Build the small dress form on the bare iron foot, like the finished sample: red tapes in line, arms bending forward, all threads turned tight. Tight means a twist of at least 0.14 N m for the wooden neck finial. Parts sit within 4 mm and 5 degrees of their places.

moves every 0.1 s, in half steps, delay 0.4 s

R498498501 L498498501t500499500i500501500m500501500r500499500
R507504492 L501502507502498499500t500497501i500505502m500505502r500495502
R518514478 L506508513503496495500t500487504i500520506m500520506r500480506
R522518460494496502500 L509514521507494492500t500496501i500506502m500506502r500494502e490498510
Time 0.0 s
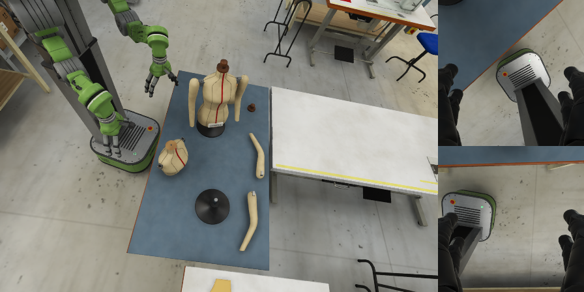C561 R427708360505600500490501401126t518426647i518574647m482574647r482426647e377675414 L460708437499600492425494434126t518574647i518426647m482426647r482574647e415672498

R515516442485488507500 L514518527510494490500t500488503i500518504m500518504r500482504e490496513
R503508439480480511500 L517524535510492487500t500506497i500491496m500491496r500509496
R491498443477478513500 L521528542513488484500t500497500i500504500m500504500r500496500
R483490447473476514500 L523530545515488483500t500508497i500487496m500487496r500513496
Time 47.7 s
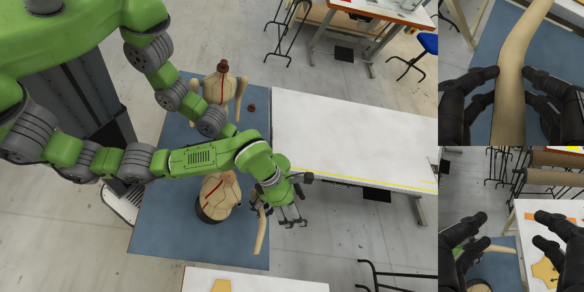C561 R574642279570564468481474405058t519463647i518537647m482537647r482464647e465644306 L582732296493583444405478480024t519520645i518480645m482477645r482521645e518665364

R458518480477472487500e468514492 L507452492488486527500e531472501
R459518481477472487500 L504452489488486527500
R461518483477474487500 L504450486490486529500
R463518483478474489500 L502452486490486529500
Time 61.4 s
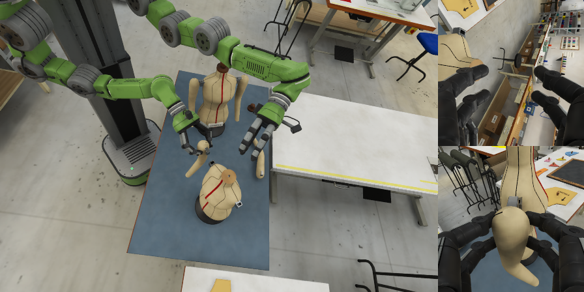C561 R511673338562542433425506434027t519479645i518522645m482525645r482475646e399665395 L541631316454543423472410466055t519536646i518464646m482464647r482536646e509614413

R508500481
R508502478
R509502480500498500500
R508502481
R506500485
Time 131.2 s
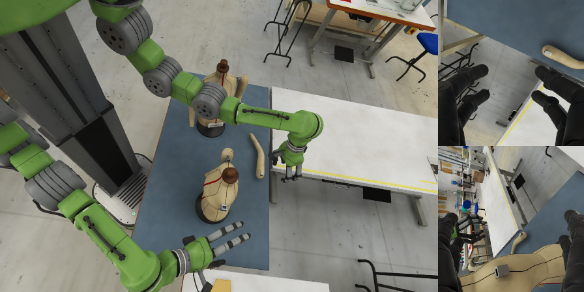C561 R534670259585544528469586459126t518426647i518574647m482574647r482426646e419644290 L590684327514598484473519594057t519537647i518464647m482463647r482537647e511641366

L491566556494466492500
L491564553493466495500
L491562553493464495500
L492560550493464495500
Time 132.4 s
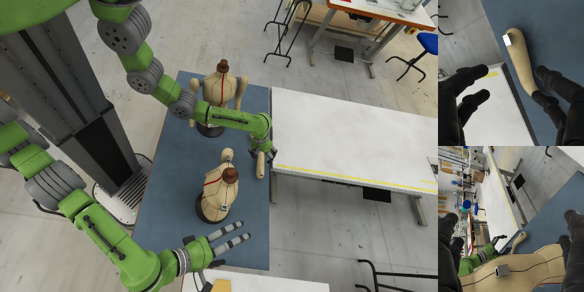C561 R534670259585544528469586458126t518426647i518574647m482574647r482426646e419644290 L588729363537592491418537543057t519537647i518464647m482463647r482537647e489671384

L500514510
hold
L497496500500498500500
hold
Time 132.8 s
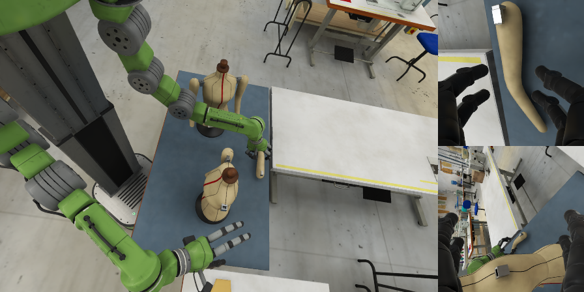C561 R534670259585544528469586458126t518426647i518574647m482574647r482426646e419644290 L589741371540591497411540520057t519537647i518464647m482463647r482537647e488673386

hold
hold
hold
L500498500
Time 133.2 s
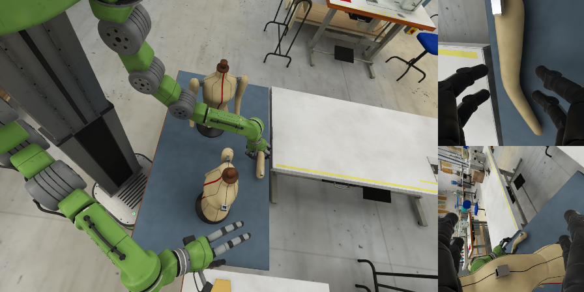C561 R534670259585544528469586458126t518426647i518574647m482574647r482426646e419644290 L590743372541591498410541516057t519537647i518464647m482463647r482537647e489673386

hold
hold
hold
L504514499
L513530497
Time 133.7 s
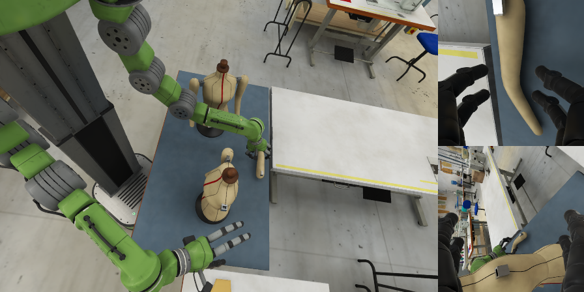C561 R534670259585544528469586458126t518426647i518574647m482574647r482426646e419644290 L590743372541591499410541515057t519537647i518464647m482463647r482537647e489673386

L517536499
L517538499499502498500t500497500i500503500m500503500r500497500
L513534500t500491500i500509500m500509500r500491500
L510526500t500488500i500513500m500512500r500488500
L507520499t500487500i500513500m500512500r500487500
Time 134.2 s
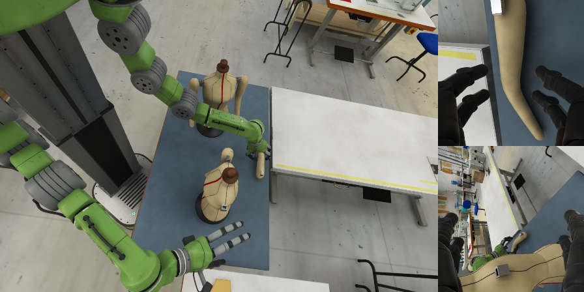C561 R534670259585544528469586458126t518426647i518574647m482574647r482426646e419644290 L592747372541591499410540516057t519537647i518464647m482463647r482537647e492672385

L504514499m500509500
L500506500t500490496i500515494m500515495r500485495
Lt500478490i500536482m500531485r500469485
L498504501t500467481i500551467m500545471r500455472
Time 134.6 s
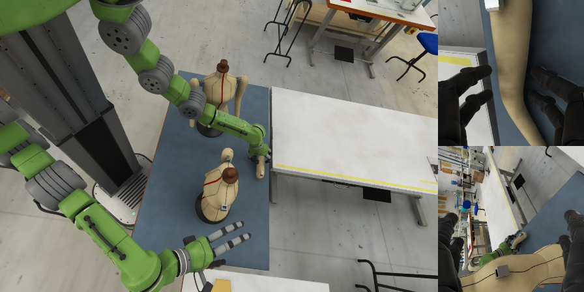C561 R534670259585544528469586458126t518426647i518574647m482574647r482426646e419644290 L596755372541591498410541516043t519530647i518470647m482470647r482530647e498669385

Lt500467482
Li500550469m500543474
R498498501t500503500i500497500m500497500r500503500 L497498500r500457474
R504492505498496497500t500509500i500491500m500491500r500509500 L497480500t500468484
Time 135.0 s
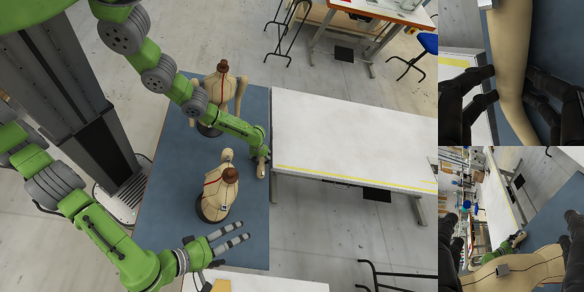C561 R534670259585544528469586458126t518426647i518574647m482574647r482426646e419644290 L596757372542591498410541516032t519523646i518474647m482479646r482522646e501667384

R509484511495494494500t500511499i500488499m500488500r500512500 L496456498
R514476517491490492500t500510499i500490499m500489500r500511500 L495434491497500502500
R518472519488486489500t500508500i500490500m500489500r500511500 L492424481489500506500
R522466521487484487500t500506500i500489500m500489500r500511500 L493416465480502513500
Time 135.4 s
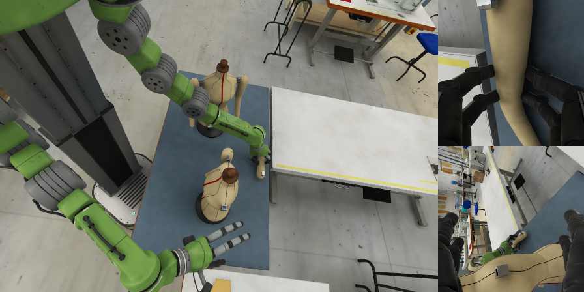C561 R534670259585544528469586458126t518427647i518574647m482573647r482426647e419644290 L597757372541591498410541516031t519522645i518475646m482479645r482521645e501667384

R524462524487484487500t500505500i500488500m500489500r500511500 L491414451474504518500
R527462524486484486500t500505500i500489500m500489500r500511500 L493412444469504519500e527472499
R529462523486482486500t500507500i500489500m500489500r500512500 L489414442468504521500e531470501
R527460524486482486500t500508500i500488500m500489500r500512500 L489414442468504521500e534464498
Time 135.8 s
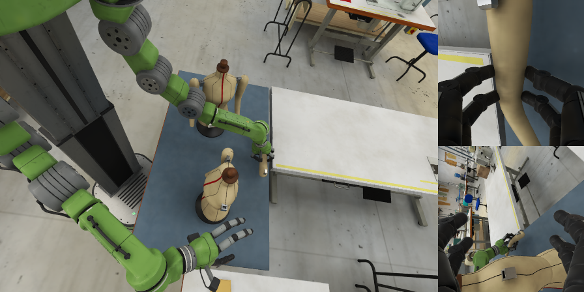C561 R538665262586541532478584451105t518439647i518560647m482560647r482440647e422643289 L596745369540592494409540515031t519522645i518475646m482479645r482521645e497669385

R527460524486482486500t500509500i500490500m500495500r500505500 L488412443468504521500
R526462523486484486500t500509500i500495500m500495500r500505500 L485414443469506522500
R524462524486484486500t500509500i500497500m500496500r500503500 L484414441469506522500
R524466524484482487500t500508500 L484412441468506521500
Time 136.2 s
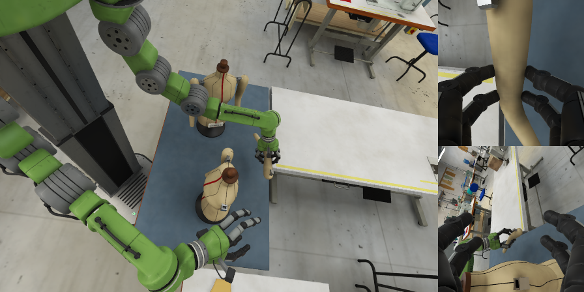C561 R545657268585536539493580440085t518446647i518547647m482546647r482453647e427642287 L594727357526593474405530509031t519522645i518475646m482479645r482521645e500664385

R526466523484482487500t500507499i500485497m500484497r500516497 L482414443468506521500
R527468524484484487500t500501500i500499500m500499500r500501500 L481416441469506522500
R528470526486484486500t500501500 L481414441468504523500
R527472524486484486500 L479412442468504523500
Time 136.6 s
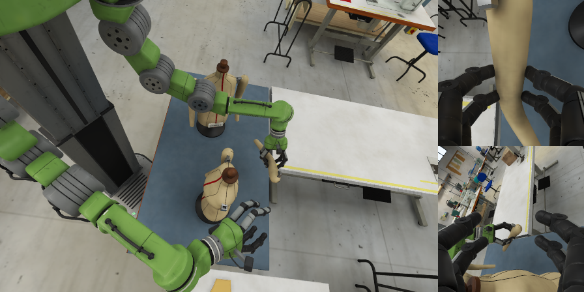C561 R551649273583532546510573432065t518457647i518538647m482539647r482461647e434638285 L591708344511587453402517507031t519522645i518475646m482479645r482521645e507655384

R527474524484484487500 L478414443469506522500
R527476527484484487500r500499500 L475412443469506522500
R526480526484484487500 L475412443469506522500
R524484524486484488500 L475416446471506521500
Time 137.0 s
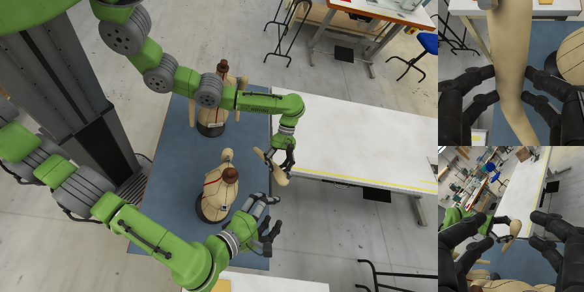C561 R558642279579529554526562427055t518462647i518533646m482534646r482466646e441634284 L587690330497575434400503508031t519522645i518475646m482479645r482521645e512646383

R523486523488486489500 L474420449472506520500
R517492518491490492500 L478434459478504517500
R508494514492492493500e514486499 L482452471483502514500e510490490
R502494509 L488474484
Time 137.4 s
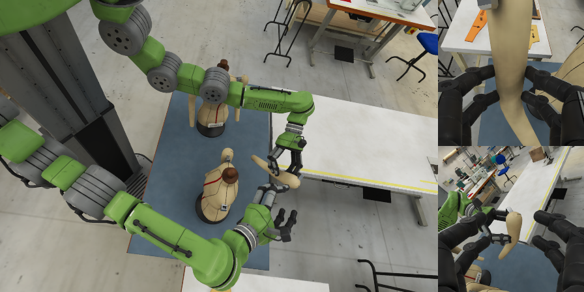C561 R565638285575529560542550424058t518463647i518536647m482537647r482463647e449628282 L582671317483556419401489513031t519522645i518475646m482479645r482521645e516637381

L492488496496502501500
hold
hold
L496498501
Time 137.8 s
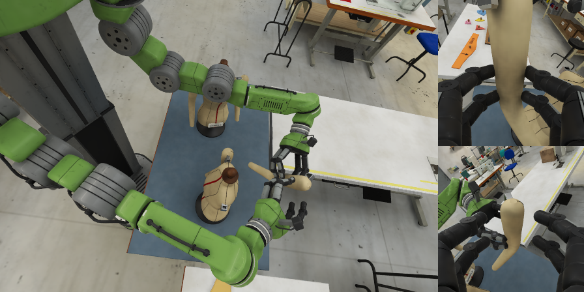C561 R570636289571529565552541425058t518463647i518536647m482537647r482463647e455624282 L578657308474540412404479518031t519522645i518475646m482479645r482521645e518633379

hold
R494500499 L494498499
hold
R494498499
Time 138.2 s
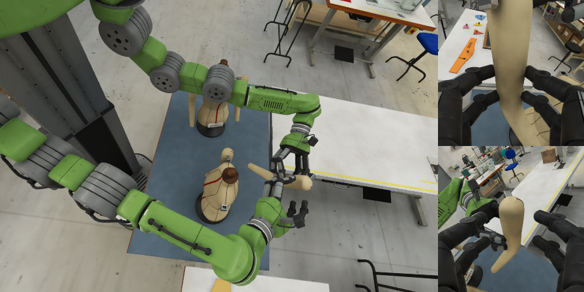C561 R571636290571529565552541425058t518463647i518536647m482537647r482463647e456624282 L578656308473538411404479520031t519522645i518475646m482479645r482521645e518633379

Lt500469484i500550468r500457475
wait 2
R503506510499502498500 Le503490498
R513512523499504498500
R521514529
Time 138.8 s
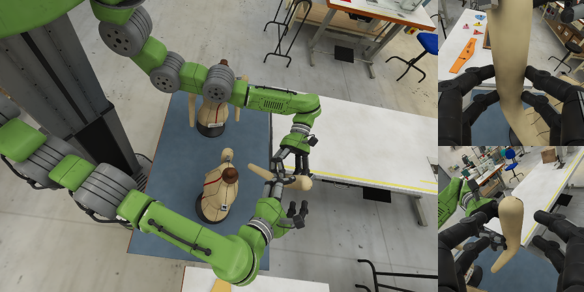C561 R571636289571529565552541425058t518463647i518536647m482537647r482463647e456624282 L578656308473538411404479520031t519522645i518475646m482479645r482521645e518633379

R525512528
R522508524
R515506519t500503500i500497500m500497500r500503500 L494498499
R511506514t500508500i500491500m500491500r500509500
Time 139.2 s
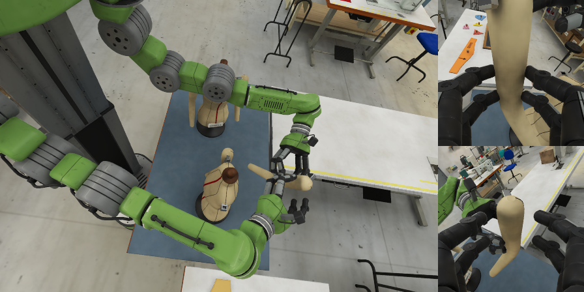C561 R573638292572529563551540424058t518463647i518536647m482537647r482463647e456624283 L578656307473538411404479520031t519522645i518475646m482479645r482521645e518632379

R507502512t500512500i500488500m500488500r500512500
R501500507t500512500i500488500m500488500r500512500
Rt500505499i500493498m500493498r500507498
Rt500515495i500477492m500476492r500523492
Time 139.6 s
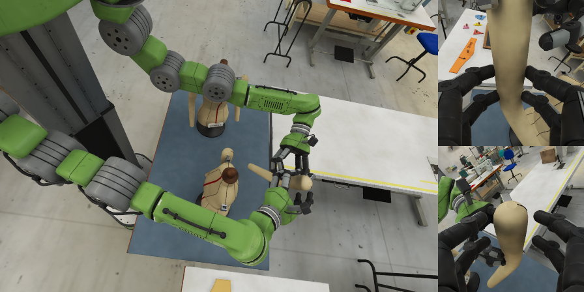C561 R579640298572529564551540424052t518466647i518534647m482534647r482466647e461622286 L578656308473538411404479520031t519522645i518475646m482479645r482521645e518632379

Rt500527487i500462480m500459479r500540479
Rt500534483i500455473m500452472r500548472
Ri500456473m500452471r500548471
Rr500548472 Lt500483494i500529488m500524490r500476491
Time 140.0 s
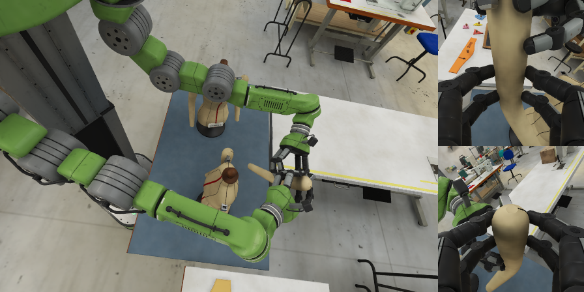C561 R580641299572529563551540424034t518474647i518524646m482526647r482473647e462622286 L578656308473538411404479520031t519522645i518475646m482479645r482521645e518632379

L496496501t500499500i500501500m500501500r500499500
Lt500501500i500499500m500499500r500501500
Lt500501500i500499500m500499500r500501500
Lt500501500i500499500m500499500r500501500
Lt500502500i500498500m500498500r500502500
Lt500509500i500492500m500489500r500510500
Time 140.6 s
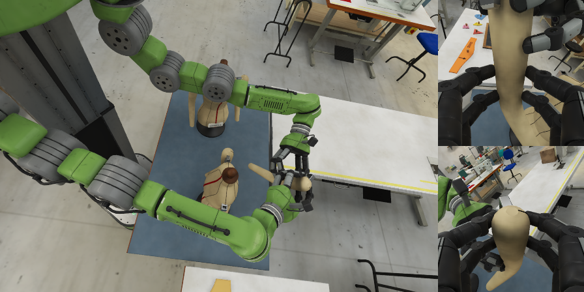C561 R580641299572529563551540424027t519478645i518521645m482525646r482475645e462621286 L578656308473538411404479520033t519524646i518474647m482478646r482523646e518632379

Lt500511500i500491499m500486500r500512500
Lt500508501i500493500m500490501r500510501
hold
L495496507
L498492517
L504486527
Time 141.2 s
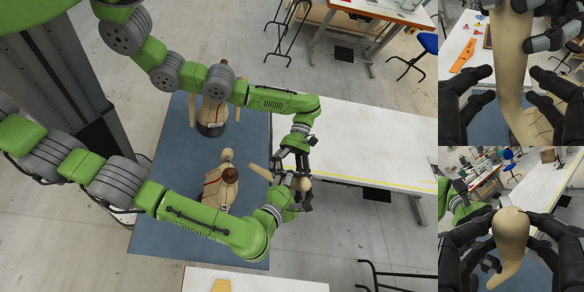C561 R580641299572529563551540424027t519478645i518521645m482525646r482475645e462622286 L578656308473538411404479520049t519532646i518467647m482469646r482531646e518632379

L507480538
R492500493498500497500 L508478545
R485504478494498492500 L506478546
R476512460487496487500 L506480539
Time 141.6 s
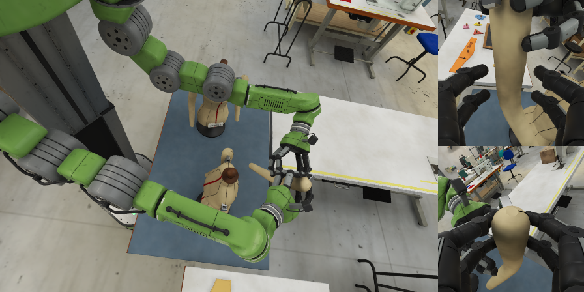C561 R580641299572529563551540424027t519478645i518521645m482525646r482475645e462622286 L579655310474538411404479519055t519535647i518464647m482464647r482536647e519631380

R464520442482494481500 L502484529
R452524431478490479500 L499490518
R444530427475486479500 L496494508
R437534430475482482500
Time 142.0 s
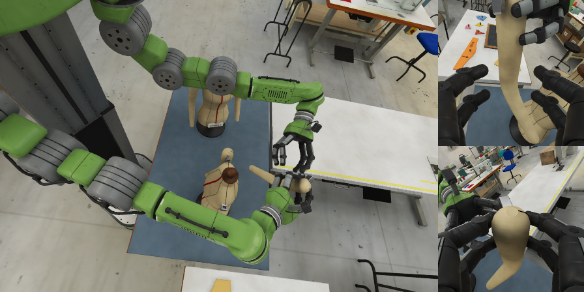C561 R579642296572528563553535423027t519478645i518521645m482525646r482475645e460624284 L581651320474538411404479519055t519535647i518464647m482464647r482536647e521627385

R429538434476480483500
R424540443477478487500
R418544455481474492500
R414546466482470497500
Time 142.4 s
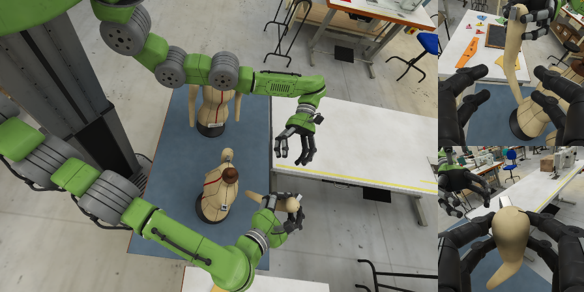C561 R571647282572528564562515423027t519478645i518521645m482525646r482475645e456629278 L582649323473538411404479520055t519535647i518464647m482464647r482536647e521625386

R413548477484468500500t500530485i500457475m500452471 L494498499
R414550492488466502500
R418550507491466505500
R430540515494470505500
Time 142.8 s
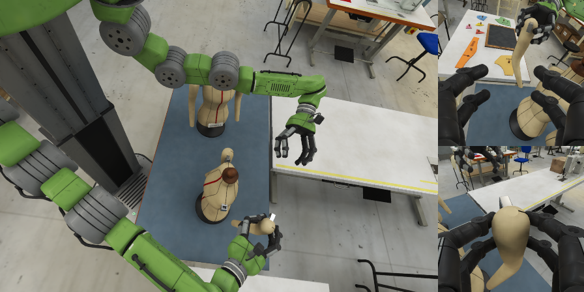C561 R555657270564532570575496433027t519478645i518521645m482525646r482475645e451632270 L582649323473538411404479520055t519535647i518464647m482464647r482536647e521625386

R447530520497476505500
R464518519499482506500
hold
R491498505498498501500
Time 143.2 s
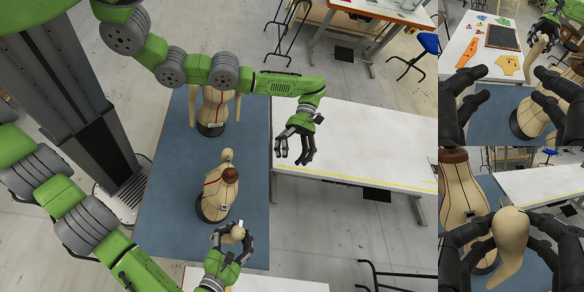C561 R537669267546540579588490454027t519478645i518521645m482525646r482475645e448632266 L582649323473538411404479520055t519535647i518464647m482464647r482536647e521625386

hold
hold
hold
hold
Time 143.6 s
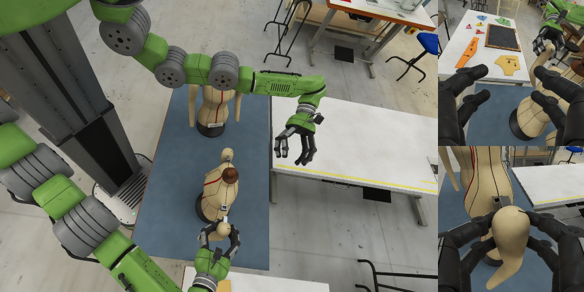C561 R530673270535542584593492465027t519478645i518521645m482525646r482475645e448631265 L582649323473538411404479520055t519535647i518464647m482464647r482536647e521625386

hold
R495494504
hold
hold
hold
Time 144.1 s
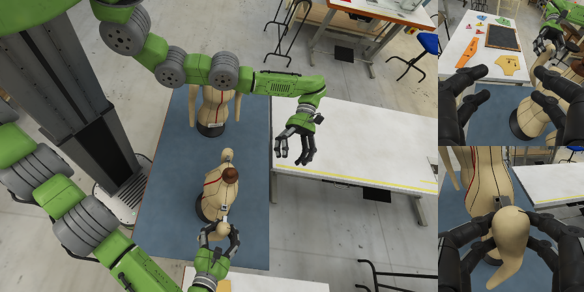C561 R529674270534543584593493465027t519478645i518521645m482525646r482475645e448632266 L582649323473538411404479520055t519535647i518464647m482464647r482536647e521625386

R494500512
R494500525e501502504 Le503518498
R495502529
R495502529
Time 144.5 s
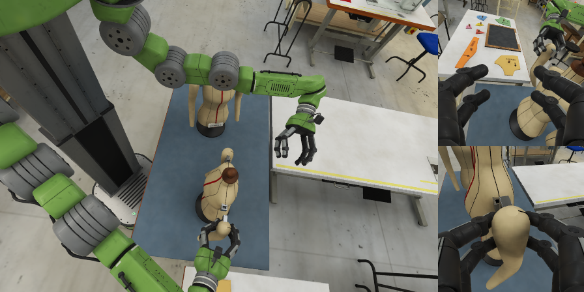C561 R530673270534543584593493465027t519478645i518521645m482525646r482475645e448632266 L582649323473538411404479520055t519535647i518464647m482464647r482536647e521625386

R497502528502502499500
R497500525
R495500517i501457475m501452470r501547472
R495502504
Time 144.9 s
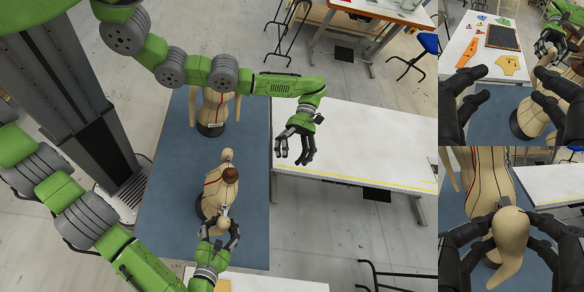C561 R530674275534543583593493465027t519478645i518521645m482525646r482475645e447633269 L582649323473538411404479520055t519535647i518464647m482464647r482536647e521628386

R494506499
R496506501
R496508501
R496508501
